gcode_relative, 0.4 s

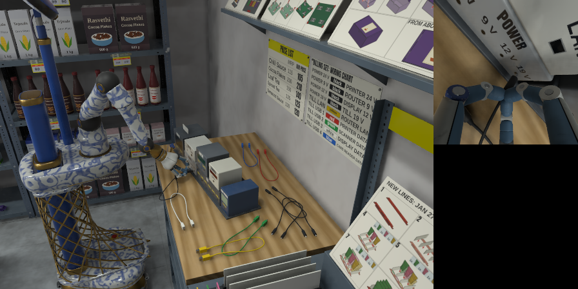R 447 -295 886, 71 -11 -70, 21 -91 36, 0, tips 0 -9 133, 5 2 131, -7 6 134. Base. Camera -3 -1678 1790, 36 81 -46, 91 -41 -2

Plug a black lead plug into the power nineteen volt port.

G91 G1 X7.9 Y0.0 Z0.4 A0.0 B0.0 C0.0 S0.0
M100 (thumb) 0.0 -2.1 1.9
M100 (index) 3.0 1.9 3.1
M100 (middle) -2.8 2.0 3.9
M100 (base) -0.3 0.0 -0.1
